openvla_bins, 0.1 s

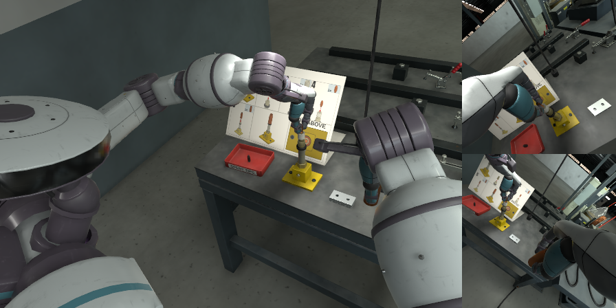R 289 69 710, 15 75 64, 46 -63 63, 20, tips 22 38 153, 30 81 155, 6 75 155. L 205 -82 1032, 13 75 65, -63 57 -53, 0, tips 20 -47 152, 25 -71 154, 9 -54 82. Camera 849, -14 -75 -64

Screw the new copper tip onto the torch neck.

128 128 128 128 128 128 9 128 128 128 128 128 128 128 128 128 129 128 128 134 156 152 0 128 128 128 128 128 128 128 128 127
